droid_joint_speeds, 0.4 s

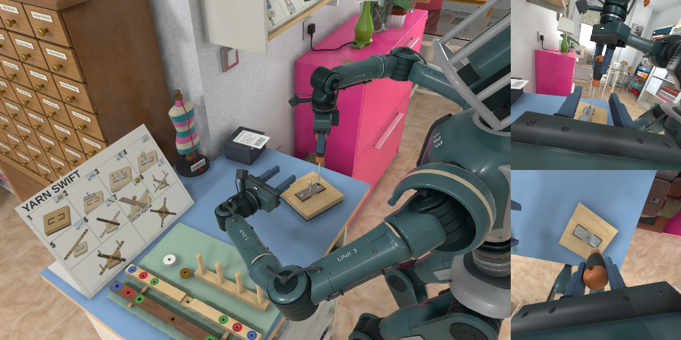R joints 95 13 -83 89 -86 98 46, 445 5 203, 1 0 -100, 51 -86 0, 33. L joints 52 55 -63 83 -16 71 -99, 467 160 181, -9 -100 2, -100 9 0, 50. Torso joints 362. Base. Camera -50 834 909, 52 -57 -64, -77 -64 -6

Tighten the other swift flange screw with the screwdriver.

[0.04, -0.01, -0.05, -0.01, 0.04, -0.03, 2.04, 1.00, 0.00, 0.00, 0.00, 0.00, 0.00, 0.00, 0.00, 0.55, 0.000, 0.000, 0.000, 0.000]
